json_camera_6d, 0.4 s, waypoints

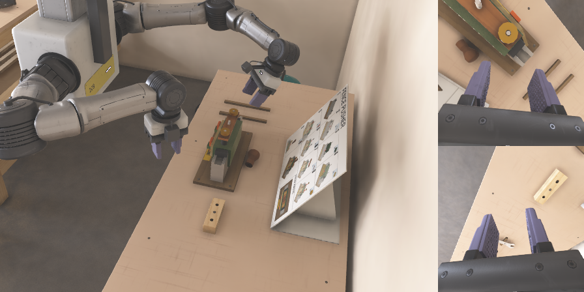R -133 6 1155, -6 77 63, 89 -24 38, 40. L 107 -158 1461, -51 71 48, -31 -67 67, 54. Base. Camera 989, 6 -77 -63
{"right": {"position": [-0.133, 0.006, 1.155], "rotation": [-0.451, -0.588, 0.672, 0.890, -0.244, 0.384], "gripper": 0.040}, "left": {"position": [0.107, -0.158, 1.461], "rotation": [-0.803, -0.197, -0.562, -0.306, -0.674, 0.673], "gripper": 0.054}, "base": [0.000, 0.000, 0.000]}

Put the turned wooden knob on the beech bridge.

{"right": {"position": [-0.132, 0.006, 1.155], "rotation": [-0.452, -0.588, 0.671, 0.890, -0.244, 0.386], "gripper": 0.040}, "left": {"position": [0.121, -0.089, 1.451], "rotation": [-0.492, -0.047, -0.870, -0.725, -0.531, 0.439], "gripper": 0.054}, "base": [0.000, 0.000, 0.000]}
